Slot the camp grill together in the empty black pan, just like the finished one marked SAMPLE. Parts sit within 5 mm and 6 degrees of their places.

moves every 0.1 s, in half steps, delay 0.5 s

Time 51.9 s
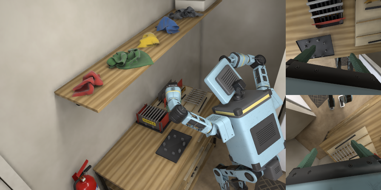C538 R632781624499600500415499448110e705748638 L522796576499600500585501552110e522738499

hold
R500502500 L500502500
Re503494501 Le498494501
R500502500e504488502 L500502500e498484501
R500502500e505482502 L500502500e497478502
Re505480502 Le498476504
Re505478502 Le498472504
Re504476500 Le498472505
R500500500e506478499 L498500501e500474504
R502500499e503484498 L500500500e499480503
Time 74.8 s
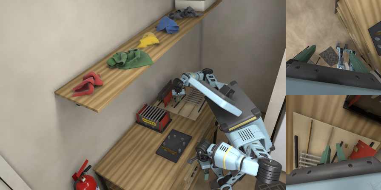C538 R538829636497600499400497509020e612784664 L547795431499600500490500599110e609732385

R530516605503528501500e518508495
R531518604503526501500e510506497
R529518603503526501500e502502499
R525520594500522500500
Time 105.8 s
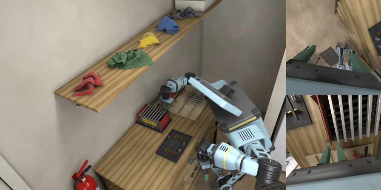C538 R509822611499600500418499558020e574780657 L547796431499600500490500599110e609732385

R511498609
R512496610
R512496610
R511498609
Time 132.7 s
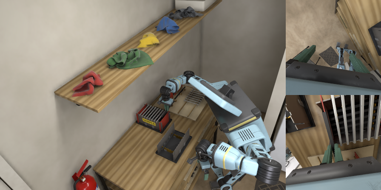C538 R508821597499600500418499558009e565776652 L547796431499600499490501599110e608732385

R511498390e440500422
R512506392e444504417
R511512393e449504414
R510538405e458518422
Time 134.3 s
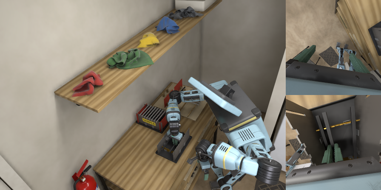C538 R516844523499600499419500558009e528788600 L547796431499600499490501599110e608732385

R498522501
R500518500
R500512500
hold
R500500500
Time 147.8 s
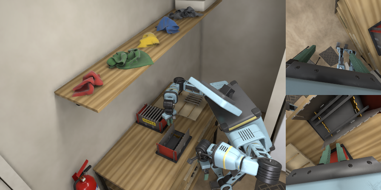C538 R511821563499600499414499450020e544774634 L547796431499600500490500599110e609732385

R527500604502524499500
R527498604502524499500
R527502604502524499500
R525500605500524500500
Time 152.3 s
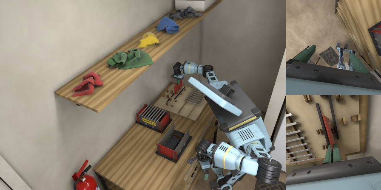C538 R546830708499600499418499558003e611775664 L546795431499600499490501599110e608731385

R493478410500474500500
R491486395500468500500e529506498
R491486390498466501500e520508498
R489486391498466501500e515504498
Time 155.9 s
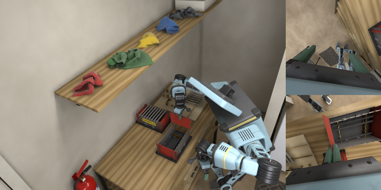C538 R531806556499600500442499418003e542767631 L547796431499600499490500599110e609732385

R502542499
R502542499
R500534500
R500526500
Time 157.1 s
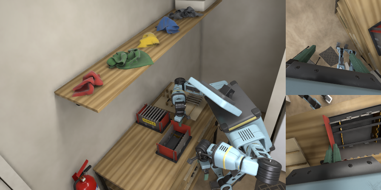C538 R531830556500600499443499418003e543779633 L547796431499600499490501599110e609732385

hold
hold
R500498500
hold
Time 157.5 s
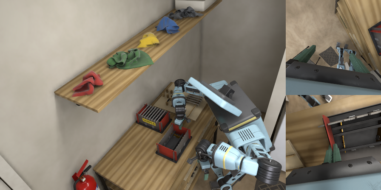C538 R531836556500600499443499418003e544783633 L547796431499600499490500599110e609732385

hold
hold
R500500500500500500511
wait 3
R500492500
R500470500
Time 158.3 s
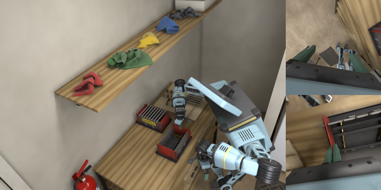C538 R531836556500600499443499418005e544783633 L547796431499600499490500599110e609732385

R501450502
R501436506
R502442520500504500509
R505468545499510498500
R511494572498520497500
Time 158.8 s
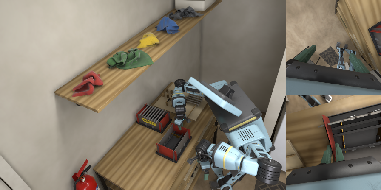C538 R531835556500600499443499418014e543781633 L547796431499600499490500599110e609732385

R514508591497528495500
R516514601497534495500
R516514606497536495500
R515514604495536496500
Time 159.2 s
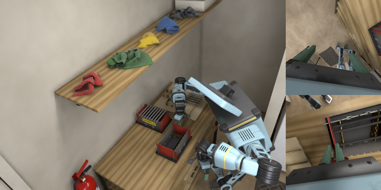C538 R531823559500600499441499419023e547777637 L547796431499600499490500599110e609732385

R515514604496536498500
R515514604496536498500
R515514604496534498500
R513514605496534498500
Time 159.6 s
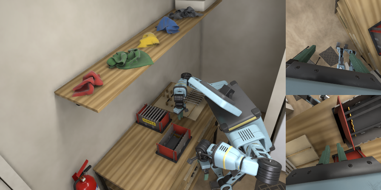C538 R534824577502600497427499432023e562777650 L547796431499600500490500599110e609732385

R512514603495536498500e596490512
R512514603495536498500e585496505
R513514605495536498500
R513514605495536498500
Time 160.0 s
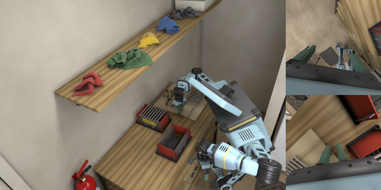C538 R538828603503600491410499457023e594775663 L547796431499600500490500599110e609732385

R513514605495536498500
R512514603496536500500
R512514603496536500500e534500495
R513514605496534500500e523504496
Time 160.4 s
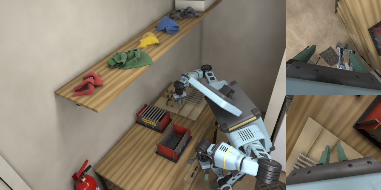C538 R540830624502599487402499480023e609773664 L547796431499600500490500599110e609732385

R512514606497534502500e517504497
R511514604495536503500e506500499
R511514604495536503500e500504500
R512514606497536502500e494510501
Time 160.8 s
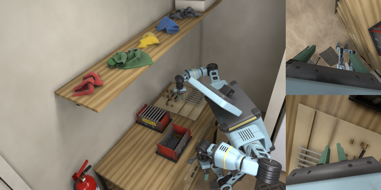C538 R544834650497598481401500511023e623771663 L547796431499600499490500599110e609732385

R510516603497534502500
R509518594497530502500
R507516569499518503500
R504514544501508502500
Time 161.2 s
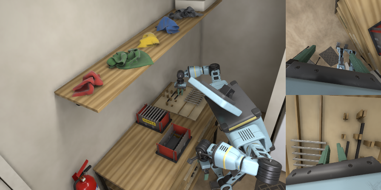C538 R547837673491597478407500538023e625772663 L547796431499600499490500599110e609732385

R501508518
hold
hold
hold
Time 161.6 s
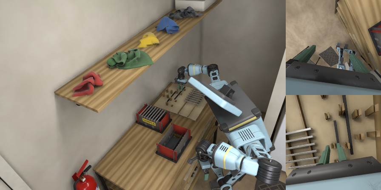C538 R549841695484596478419500559023e620773663 L547796431499600499490500599110e609732385

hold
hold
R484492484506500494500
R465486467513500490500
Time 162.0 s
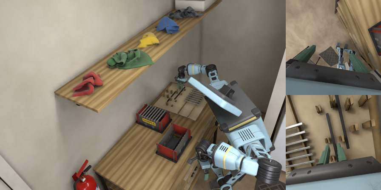C538 R549842698483596478420499560023e619774664 L547796431499600499490500599110e609732385

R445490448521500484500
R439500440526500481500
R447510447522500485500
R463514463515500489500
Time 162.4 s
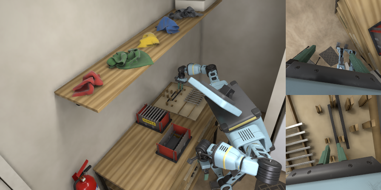C538 R549842698483596478420499560023e619774664 L547796431499600499490500599110e609732385

R481508483
hold
R500500500500500500500
hold
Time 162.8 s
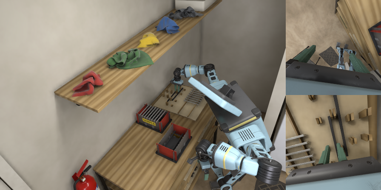C538 R537841687495600495420499560023e611772664 L547796431499600499490501599110e609732385

R501502502
R512510514500498500500
R523520528
R525534532e505508502
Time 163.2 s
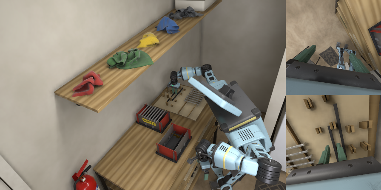C538 R534842683499600499420500560023e608773664 L547796431499600499490501599110e608732385

R522546527502500499500
R511546515
R505538504
R500520500
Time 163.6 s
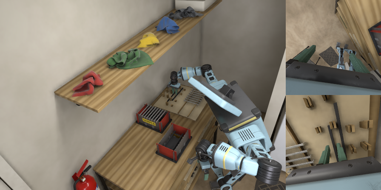C538 R535843684499600499420500559023e609772664 L547796431499600499490500599110e609732385

hold
hold
R500498500500500500477
hold
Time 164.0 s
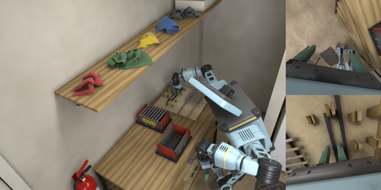C538 R539853690500600500419500559023e608774664 L547796431499600499490500599110e609732385

R500500500
hold
hold
hold
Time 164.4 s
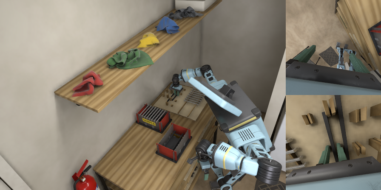C538 R539855690499600500420500559023e608774664 L547796431499600499490500599110e609732385

R500478500
R500454500
R500438500
R499432498
R497436486
R492442470
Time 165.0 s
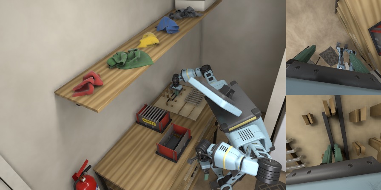C538 R539854690500600500419500559009e609774664 L547796431499600499490500599110e609732385

R487456441e507506501
R481468414
R478474400
R478476395
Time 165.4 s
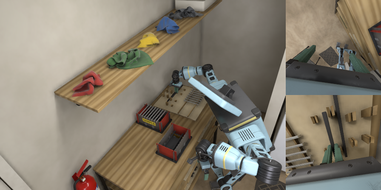C538 R539841689499600500420499559009e612772664 L547796431499600499490501599110e609732385

R478476395
R478476395
R478476395498498501500
R478476395
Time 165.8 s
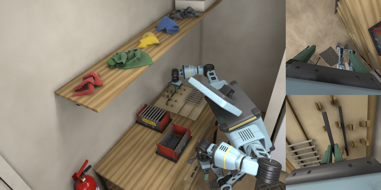C538 R536832675499600500420499559009e613772664 L547796431499600499490501599110e608732385

R478480395
R478484395
R478490395
R478496393
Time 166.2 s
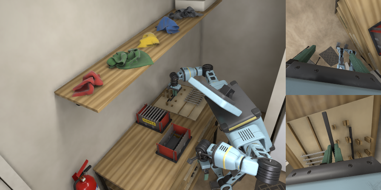C538 R531826652499600500419499559009e607772664 L547796431499600499490501599110e608732385

R478500393
R477498394e414508473
R477498394e411504465
R477498394500498500500e410504459
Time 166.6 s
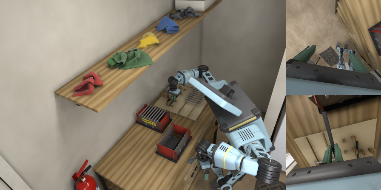C538 R527823631499600500419500559009e597773664 L547796431499600499490501599110e608732385

R478500393
R477498394
R478498395
R478500395
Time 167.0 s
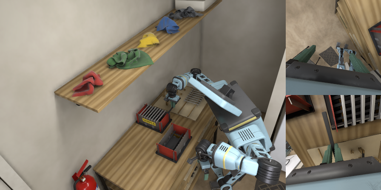C538 R522822608500600500419500559009e579776659 L547796431499600499490501599110e608732385

R477500394e423500421
R478500393e428496414
R478498393e435498410
R477500394e442500406
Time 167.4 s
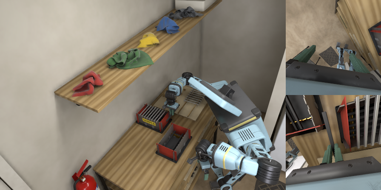C538 R516822581500600500419500558009e554778644 L547796431499600499490501599110e608732385

R477506398e452502410
R480512403e461504414
R484514424
R489512449
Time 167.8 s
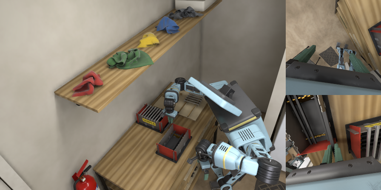C538 R511822557500600500419500558009e538778626 L547796431499600499490501599110e608731385

R495510475
hold
R500498500
R500498500500498500500
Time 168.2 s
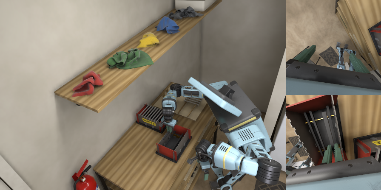C538 R506824535500600500419500558009e529779607 L547796431499600499490501599110e609732385

R500498500
hold
R501500502
R504508502
